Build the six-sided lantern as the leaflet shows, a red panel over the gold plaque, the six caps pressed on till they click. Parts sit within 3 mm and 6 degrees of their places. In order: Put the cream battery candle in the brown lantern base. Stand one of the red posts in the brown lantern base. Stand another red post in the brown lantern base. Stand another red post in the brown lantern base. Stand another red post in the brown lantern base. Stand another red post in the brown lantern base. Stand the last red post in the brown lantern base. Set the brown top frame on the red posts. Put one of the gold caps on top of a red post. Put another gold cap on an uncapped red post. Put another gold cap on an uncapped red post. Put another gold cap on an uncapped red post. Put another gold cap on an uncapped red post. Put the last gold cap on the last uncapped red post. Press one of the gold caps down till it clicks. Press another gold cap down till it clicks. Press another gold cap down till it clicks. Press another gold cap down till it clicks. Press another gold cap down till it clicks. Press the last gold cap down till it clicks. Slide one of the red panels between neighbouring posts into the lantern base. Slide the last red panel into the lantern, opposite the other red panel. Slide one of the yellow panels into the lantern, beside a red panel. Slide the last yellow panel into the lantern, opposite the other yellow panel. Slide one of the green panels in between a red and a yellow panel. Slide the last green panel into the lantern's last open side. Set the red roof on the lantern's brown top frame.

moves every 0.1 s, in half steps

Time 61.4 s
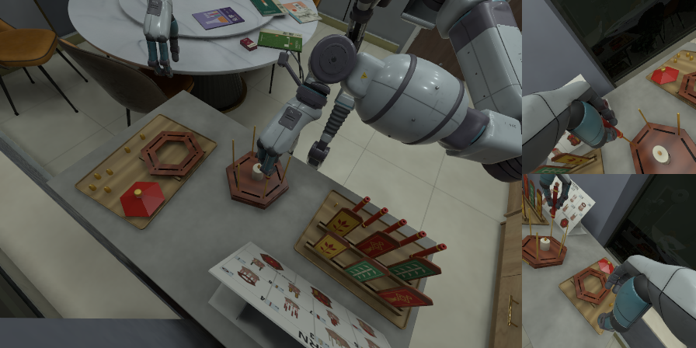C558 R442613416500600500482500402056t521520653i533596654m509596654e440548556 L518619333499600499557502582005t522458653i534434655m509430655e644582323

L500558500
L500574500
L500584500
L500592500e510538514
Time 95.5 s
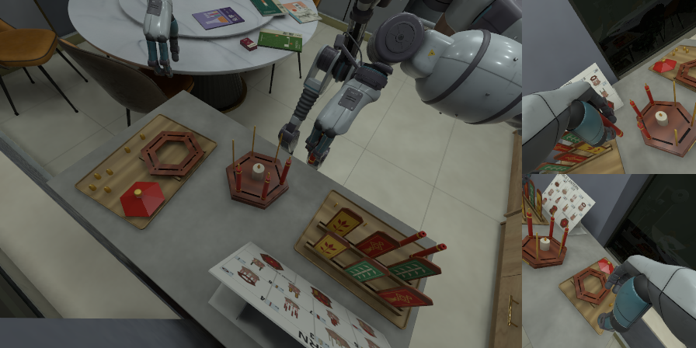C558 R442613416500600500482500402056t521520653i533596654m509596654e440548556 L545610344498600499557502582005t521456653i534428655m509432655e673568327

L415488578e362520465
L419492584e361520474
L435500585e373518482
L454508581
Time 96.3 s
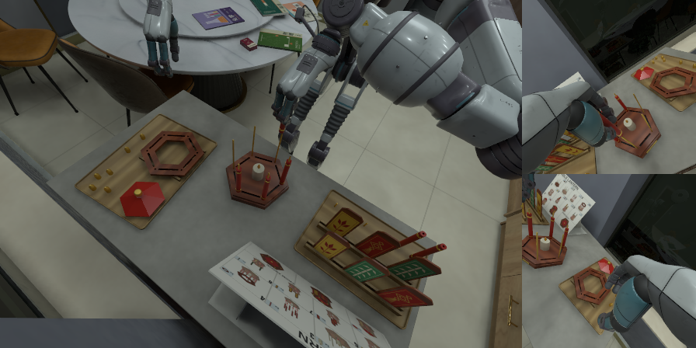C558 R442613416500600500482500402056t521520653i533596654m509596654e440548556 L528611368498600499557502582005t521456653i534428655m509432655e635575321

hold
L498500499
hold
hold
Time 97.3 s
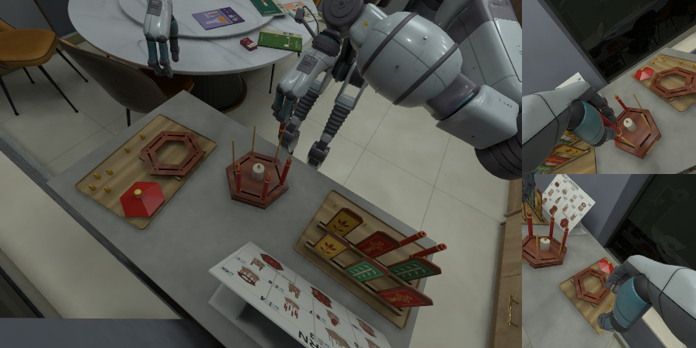C558 R442613416500600500482500402056t521520653i533596654m509596654e440548556 L528611368497600498557503582005t521456654i534428655m509432655e635575321

hold
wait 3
L504502501502500501500
L506506502
L506508500502500501500
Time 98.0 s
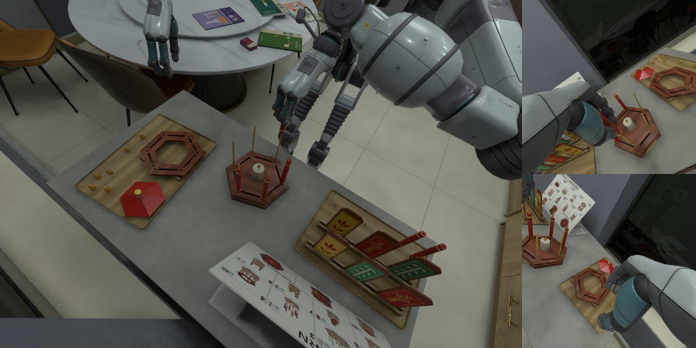C558 R442613416500600500482500402056t521520653i533596654m509596654e440548556 L529612369497600499557503582005t521456654i534428655m509432655e636576321

L506510500502500501500
L504512499
L502518501
L500520500
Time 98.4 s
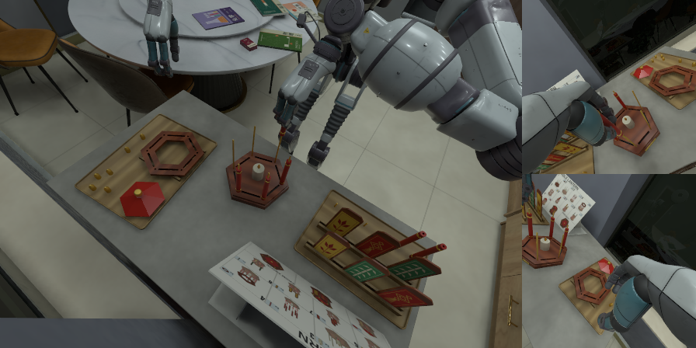C558 R442613416500600500482500402056t521520653i533596654m509596654e440548556 L530615369497600500557502582005t521456654i534428655m509432655e638577321

L500518500
L500512500
hold
hold
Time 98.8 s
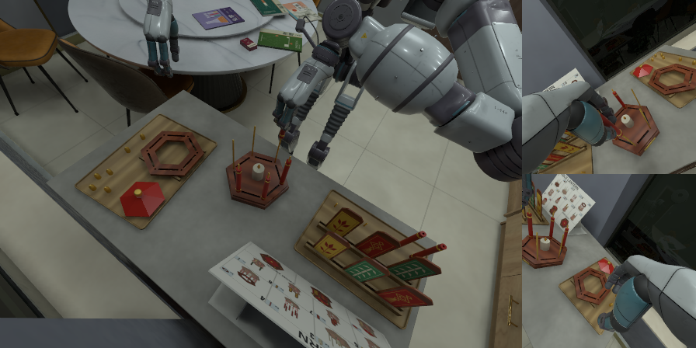C558 R442613416500600500482500402056t521520653i533596654m509596654e440548556 L530617369497600500557502582005t521456654i534428655m509432655e638579322

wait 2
L500510500e504498499
L500522500
L500540500
L500558500502500501500
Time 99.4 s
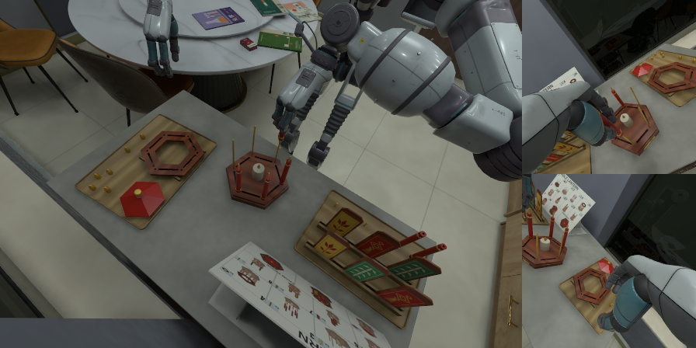C558 R442613416500600500482500402056t521520653i533596654m509596654e440548556 L529621369497600500557502582005t521455654i534428655m509432655e639580322

L501576498e517538511
L501586498e519540513
L502592501e516542514
L500588500e515540516
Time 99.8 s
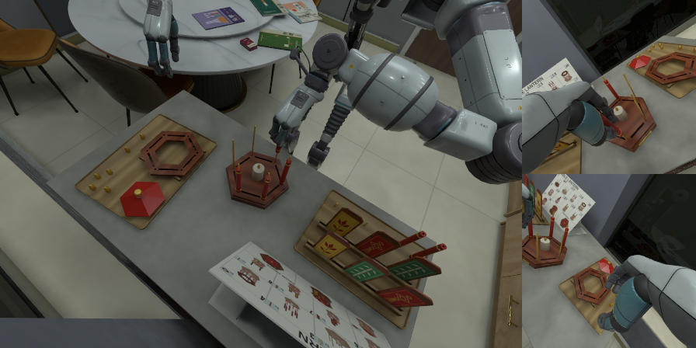C558 R442613416500600500482500402056t521520653i533596654m509596654e440548556 L529637369497600500557502582005t521455654i534428655m509432655e642588325

L502578501e514536515
L501560498e510526512
L501544498
L500530500
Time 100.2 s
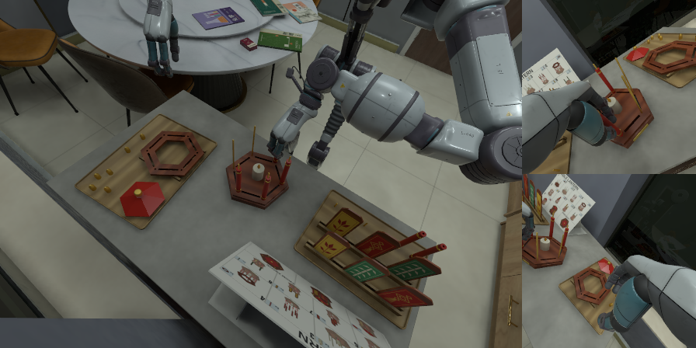C558 R442613416500600500482500402056t521520653i533596654m509596654e440548556 L529650369497600501557501582005t521456654i534428655m509432655e644594327

L500512500t501495498m500501499
Lt501496499
hold
Lt501496499
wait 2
Lt500498499i499502499m500501500
Lt500500501i500501500m500501500
Lt500501500i500499500m500499500
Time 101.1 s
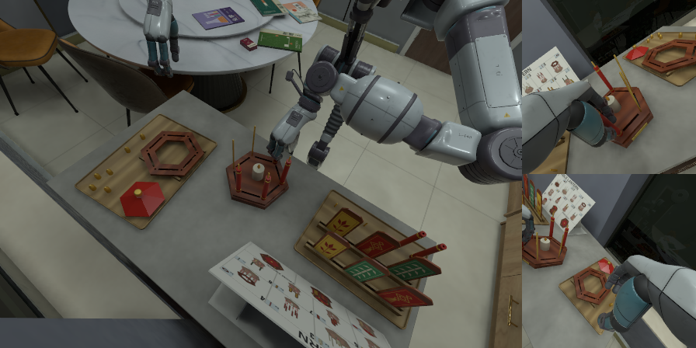C558 R442613416500600500482500402056t521520653i533596654m509596654e440548556 L529652369496600500557502582006t521456654i534428655m509432654e644595328

Li500499500
Lt500501500i500499500m500498500
L500498500t500501500i500498500m500498500
L500488500t500505500i500495500m500493500
L500474500t500507499i500491499m500490500
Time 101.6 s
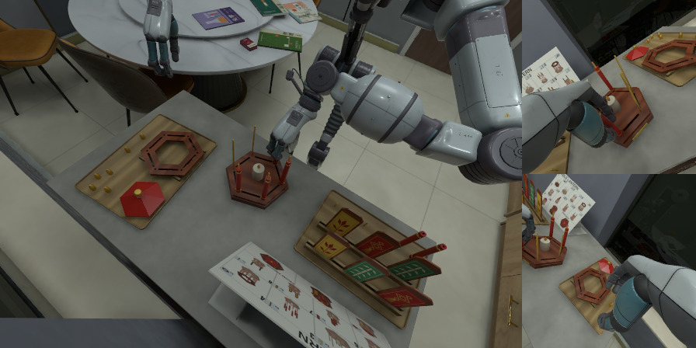C558 R442613416500600500482500402056t521520653i533596654m509596654e440548556 L530651369496600501557502582011t521459654i534425655m509429654e644595328

L500450500t500509499i500490499m500488500
L500426500t500510500i500490500m500488501e488464485
L499410502t500509500i500492500m500490500e483454481
L497402501i500496500m500494500e479450482
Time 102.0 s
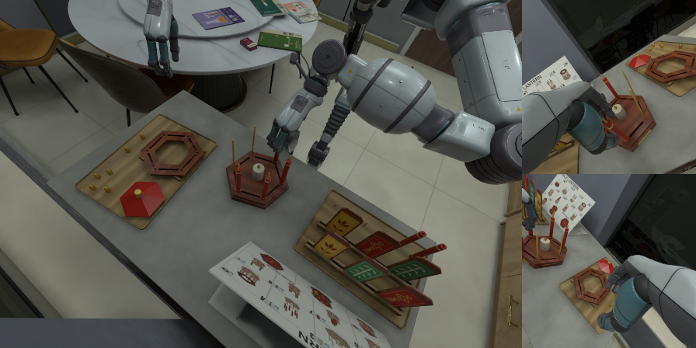C558 R442613416500600500482500402056t521520653i533596654m509596654e440548556 L530636369496600500557502582037t521471653i534413654m509413654e643589325

L499394502e478448484
L500386500e476444483
L499382502e473438482
L497382501e470436483
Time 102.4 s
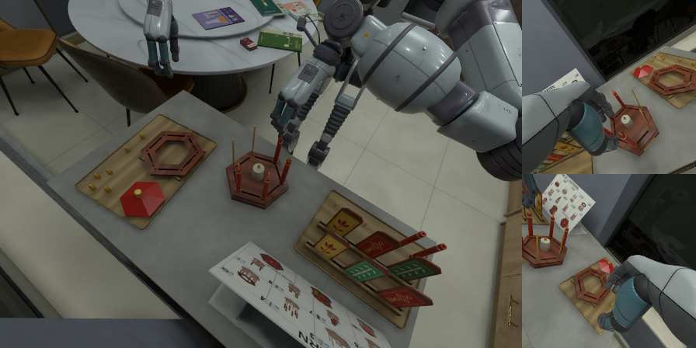C558 R442613416500600500482500402056t521520653i533596654m509596654e440548556 L530613369496600500557502582040t521472653i534412654m509412654e639578322

L498384499e473436486
L504394495e487434489
L521412478e524418492
L538428458501500498500e563420495
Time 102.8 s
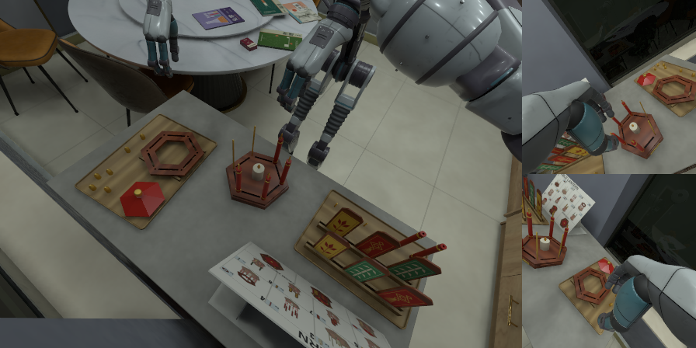C558 R441613416500600500482500402056t521520653i533596654m509596654e440548556 L532594366496600500557502582040t521473653i534412654m509412654e637564319

L557444435e602442505
L572458424e628468516
L580470414e643482528
L585480411e643488540
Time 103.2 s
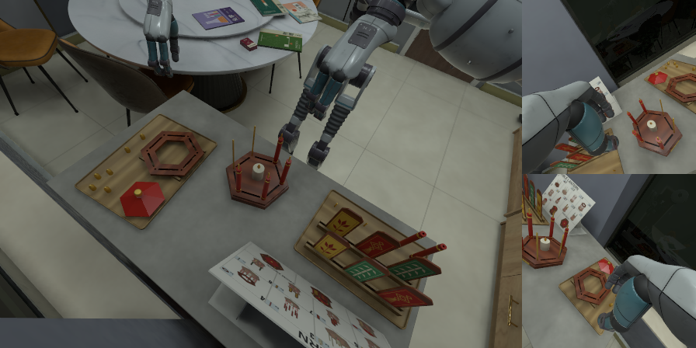C558 R442613416500600500482500402056t521520653i533596654m509596654e440548556 L546586351497600500557502582040t521473653i534412654m509412654e661556322

L585490411e640498548
L584498413e634506554
L586508414501500498500e623502559
L588510415
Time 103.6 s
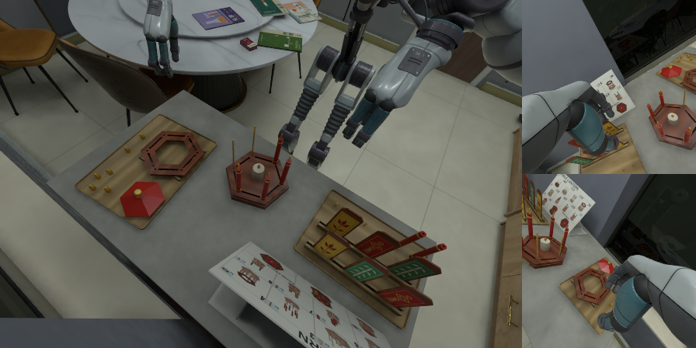C558 R442613416500600500482500402056t521520653i533596654m509596654e440548556 L563586334499600500558501582040t521473653i534412654m509412654e688556332

L589516417
L588524421
L589532424
L588538425
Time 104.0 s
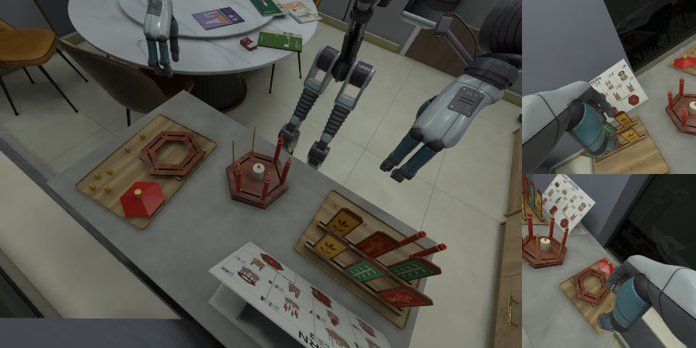C558 R442613416500600500482500402056t521520653i533596654m509596654e440548556 L581591318499600500558500582040t521473653i534412654m509412654e709554346

L589546430
L587552434
L587560440
L585568446
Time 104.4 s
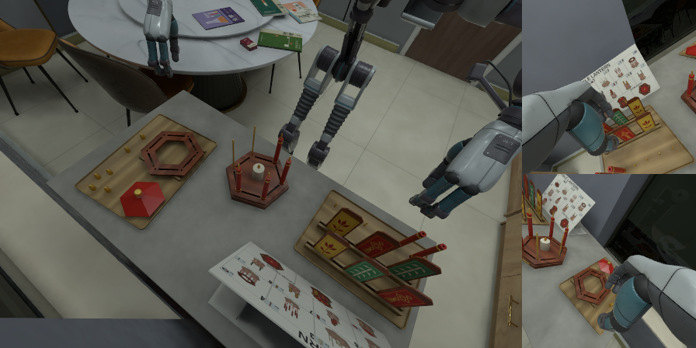C558 R442613416500600500482500402056t521520653i533596654m509596654e440548556 L596600307499600500558500582040t521473653i534412654m509412654e723550360

L582576455
L579584464498498499500
L573594475
L567598484e524492534
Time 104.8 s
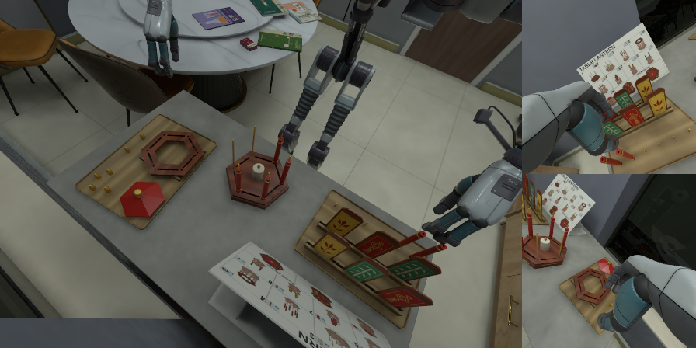C558 R442613416500600500482500402056t521520653i533596654m509596654e440548556 L614619299500600500558500582040t521473653i534412654m509412654e730546370

L555594494
L544580501
L530560506
L515538505
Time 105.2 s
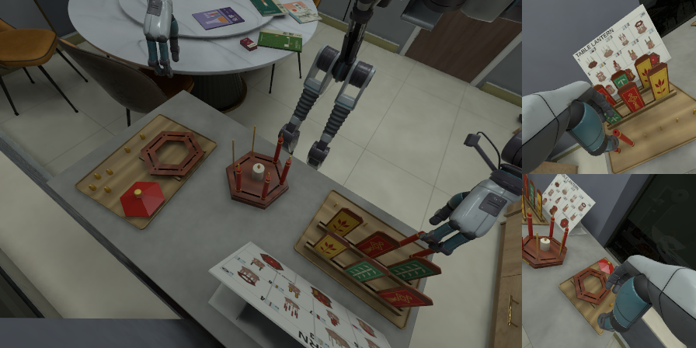C558 R442613416500600500482500402056t521520653i533596654m509596654e440548556 L622634299500600500558500582040t521473653i534412654m509412654e733545374

L505518504
L502506501
hold
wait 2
L500508500t501495500i500502500m500503500
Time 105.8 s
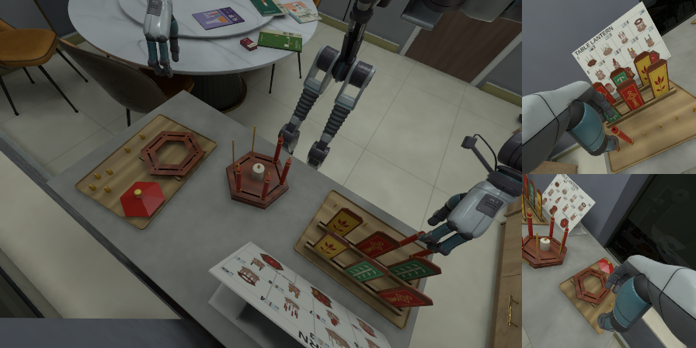C558 R442613416500600500482500402056t521520653i533596654m509596654e440548556 L622635299500600500558500582040t521473653i534412654m509412654e733545374

L498518499t501494500i500504500m500505500
L498538499501500498500
L500554500t500495500i500504500m500505500
L500568500t500496500i500504500m500505500
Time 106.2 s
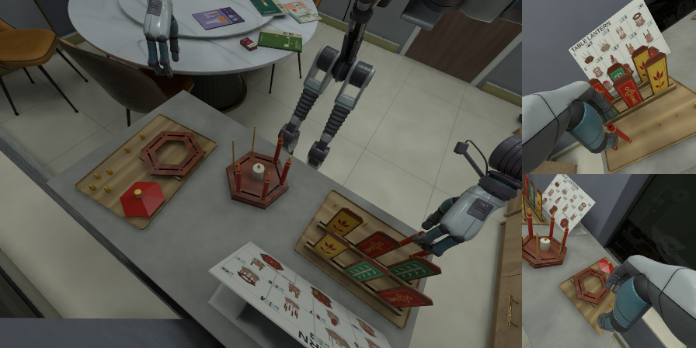C558 R442613416500600500482500402056t521520653i533596654m509596654e440548556 L622642299500600500558499582030t522467653i534416654m509417654e732546372

L501570498t500496500i500504500m500505500
L500562500t500496500i500504500m500505500
L500550500t500496500i500504500m500505500
L500534500t500496500i500504500m500505500
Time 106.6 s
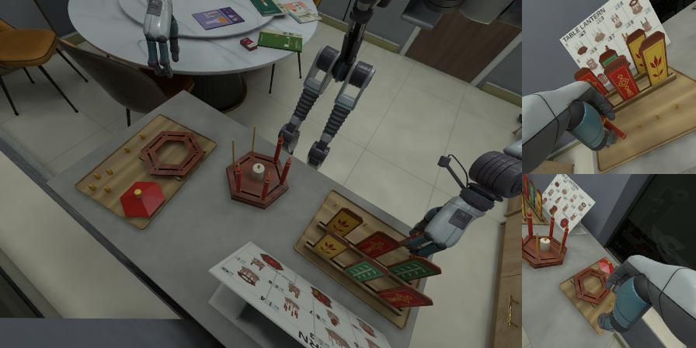C558 R442613416500600500482500402056t521520653i533596654m509596654e440548556 L622654299500600500558499582019t522462653i534421654m509423654e729550368

L500524500t500496500i500504500m500505500
L500512500t499496500i500504500m500505500
Lt499496500i500504500m500505500
Lt500495500i500504500m500505500
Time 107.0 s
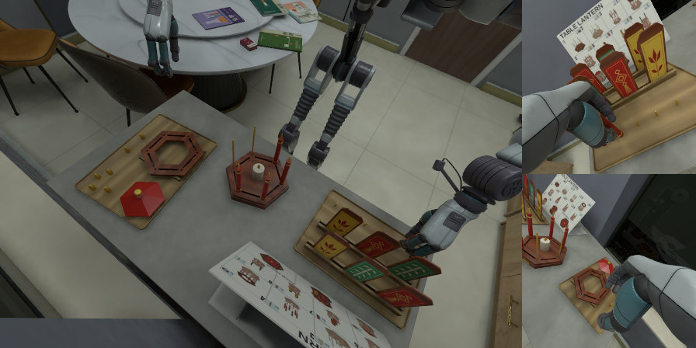C558 R442613416500600500482500402056t521520653i533596654m509596654e440548556 L622658299500600500558500582009t521457653i534426654m509429655e728551367

Lt500495500i500504500m500505500
Lt500499500i499500500m500501500
Lt500496498i499501499m500501499
Lt501494498i499502499
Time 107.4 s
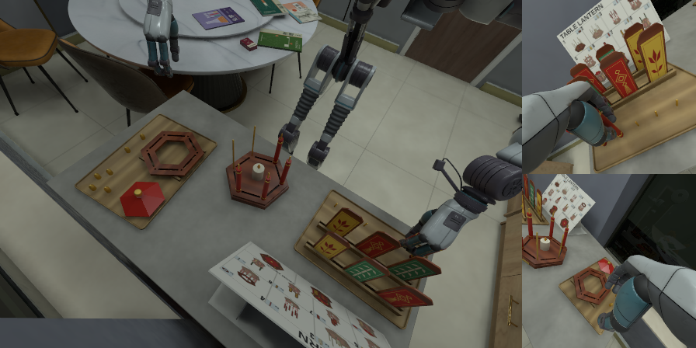C558 R442613416500600500482500402056t521520653i533596654m509596654e440548556 L622657299500600500558500582007t521456654i534426655m509432655e729551367

L500496500t501493498i499504499m500503499
L500484500
L500464500
L500440500
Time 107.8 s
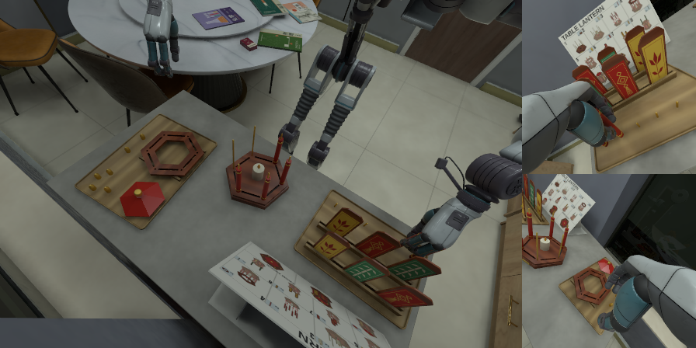C558 R442613416500600500482500402056t521520653i533596654m509596654e440548556 L622654299500600500558500582005t521455653i534427655m509432655e729549368

L499424502
L497416501
L485426507
L462438518
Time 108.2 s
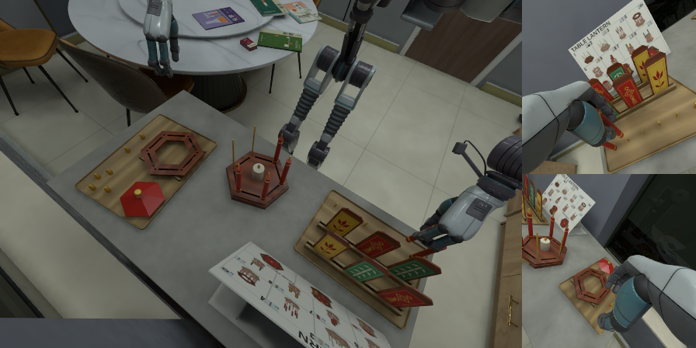C558 R442613416500600500482500402056t521520653i533596654m509596654e440548556 L621639300500600500557500582005t521455653i533427655m509432655e732545372

L437452528
L416458538
L404462544
L398466548
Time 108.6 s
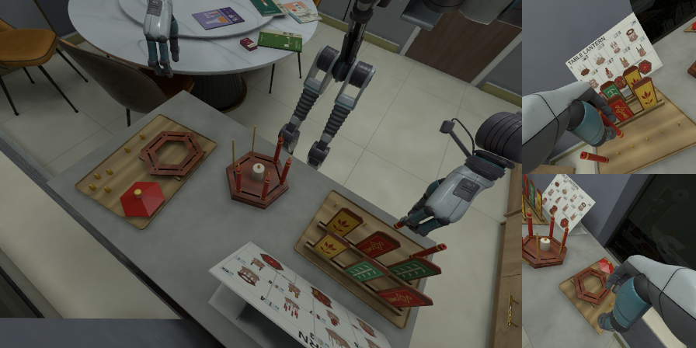C558 R442613416500600500482500402056t521520653i533596654m509596654e440548556 L606630307500600500557500582005t521455653i533427655m509432655e728549366

L398470548
L398474548e440536432
L395476550e430538428
L391474550499502502500e416536425
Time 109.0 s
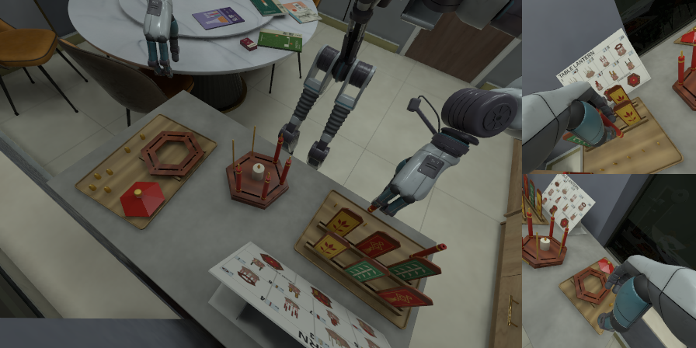C558 R442613416500600500482500402056t521520653i533596654m509596654e440548556 L587625316500600500557500582005t521455653i533427655m509432655e716557353

L389478554e410538425
L396482548
L395480550
L395480550498500499500
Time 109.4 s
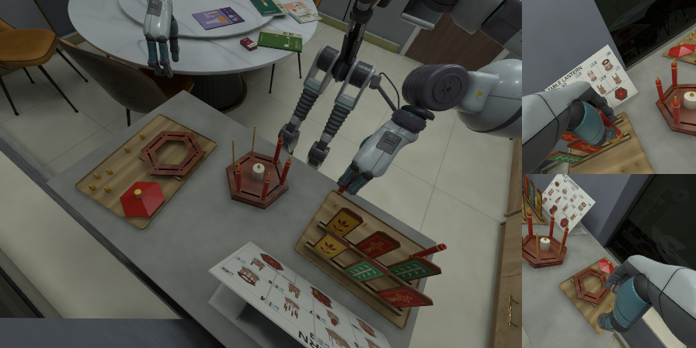C558 R442613416500600500482500402056t521520653i533596654m509596654e440548556 L565620326499600500558501582005t521455653i533427655m509432655e697565338

L396482552e378532437
L395484550e373526444
L395484550e371522452
L395484550e368520459
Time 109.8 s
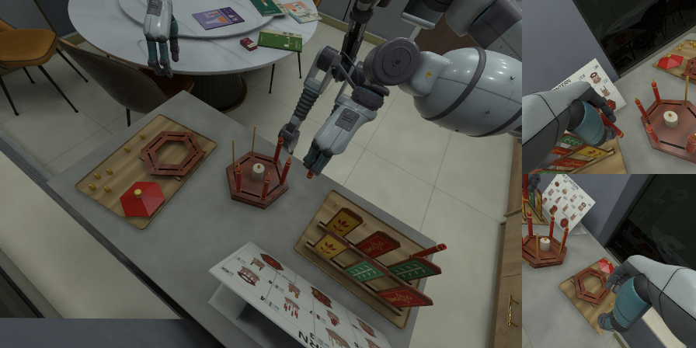C558 R442613416500600500482500402056t521520653i533596654m509596654e440548556 L544617336499600499557502582005t521455653i533427655m509432655e672570327

L395486550t500494499i500504499e363518466
L395484550497502501500e365516473
L395486550e364512481
L396486552e365508490
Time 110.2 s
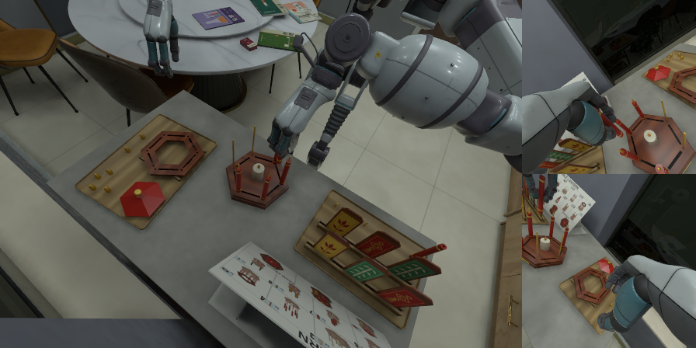C558 R442614416500600500482500402056t521520653i533596654m509596654e440548556 L523614345498600499558502582005t521455654i534427655m509432655e645574321

L397486550e367506497
L397488550e369504504
L403490546e380502510
L413490541e395500514
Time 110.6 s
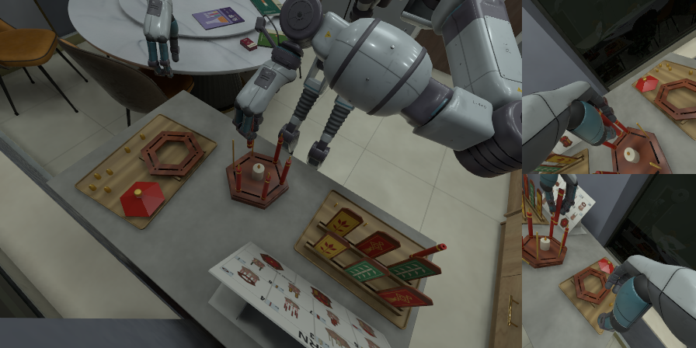C558 R442613416500600500482500402056t521520653i533596654m509596654e440548556 L503612355498600499558502582005t521455654i534427655m509432655e619574321

L434494531e423498513
L458498521
L477496511
hold
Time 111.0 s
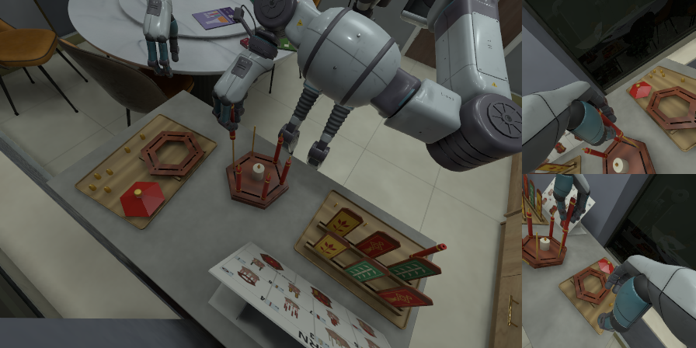C558 R442613416500600500482500402056t521520653i533596654m509596654e440548556 L493611360498600499558502582005t521455654i534427655m509432655e607574323

L499500502499500502500
hold
hold
hold
hold
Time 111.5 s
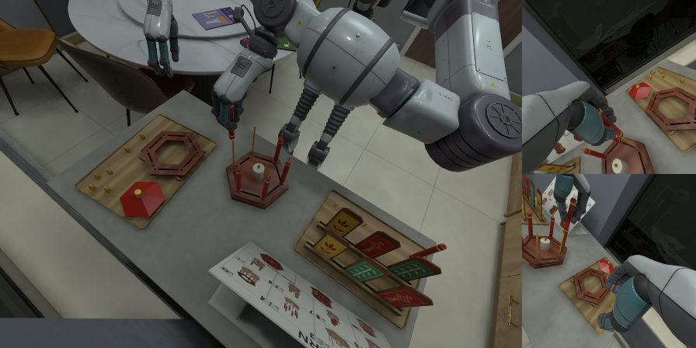C558 R442613416500600500482500402056t521520653i533596654m509596654e440548556 L492611360498600498558503582005t521455654i534427655m509432655e607574323

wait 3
L500502500
L502504501
L506506500501500503500
L508506501501500504500
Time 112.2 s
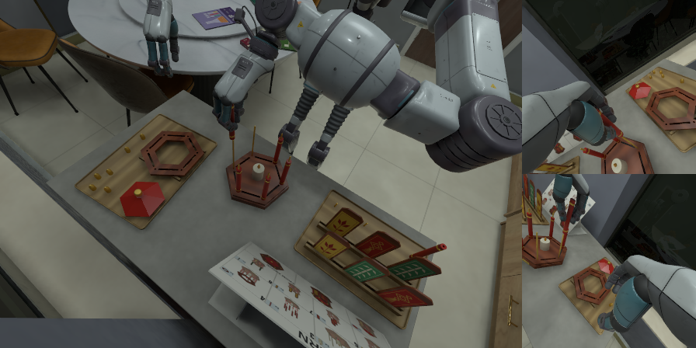C558 R442613416500600500482500402056t521520653i533596654m509596654e440548556 L493611360496600499558503582005t521455654i534427655m509432655e608575323

L506506500501500504500
L506508502
L504512501
L502518501
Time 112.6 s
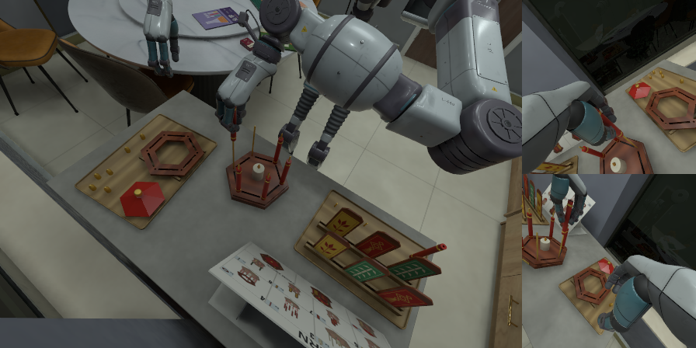C558 R442613416500600500482500402056t521520653i533596654m509596654e440548556 L494613360495600499558504582005t521455654i534427655m509432655e610577323

L500520500
L500520500
hold
L500504500
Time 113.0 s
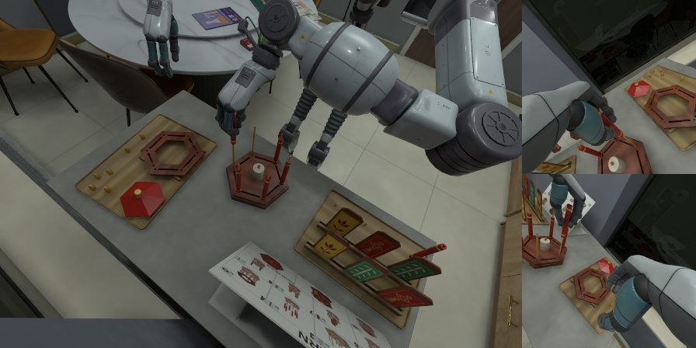C558 R442613416500600500482500402056t521520653i533596654m509596654e440548556 L494616360495600499558504582005t521455654i534427655m509432655e610579324

hold
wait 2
L500510500
L500524500
L500544500e506518502
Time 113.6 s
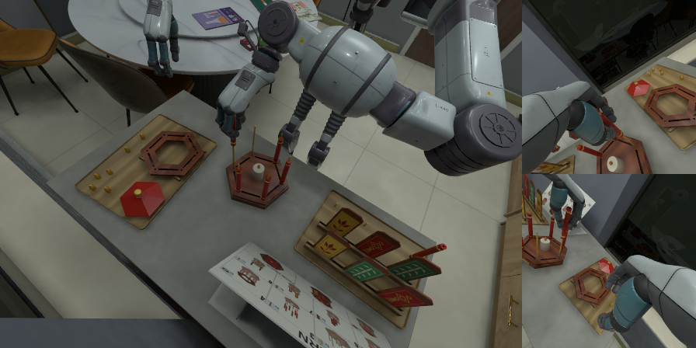C558 R442613416500600500482500402056t521520653i533596654m509596654e440548556 L494619360495600499558504582005t521455654i534427655m509432655e610580324

L501558498e509524505
L501574498e510534508
L500584500e511540510
L500592500e512544513
